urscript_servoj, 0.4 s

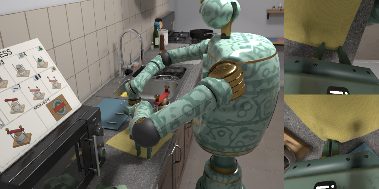R joints 77 26 -99 91 100 -88 -45, 449 -109 14, 0 0 -100, 66 75 0, 6. L joints 70 39 -97 116 92 -94 1, 354 144 13, 1 0 -100, -95 31 -1, 42. Torso joints 429. Base. Camera 128 1126 726, 20 -90 -39, -98 -21 -4
servoj([1.3464, 0.4574, -1.7354, 1.5890, 1.7538, -1.5382, -0.7825]) # right
rq_move(241) # right
servoj([1.2271, 0.6812, -1.6975, 2.0205, 1.6027, -1.6482, 0.0190]) # left
rq_move(158) # left
set_torso([0.429])
set_base([0.000, 0.000, 0.0000])

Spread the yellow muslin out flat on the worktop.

servoj([1.3464, 0.4789, -1.7391, 1.5840, 1.7525, -1.5269, -0.6960]) # right
rq_move(236) # right
servoj([1.2222, 0.6809, -1.6991, 2.0183, 1.5948, -1.6450, 0.0173]) # left
set_base([0.000, 0.000, -0.0002])
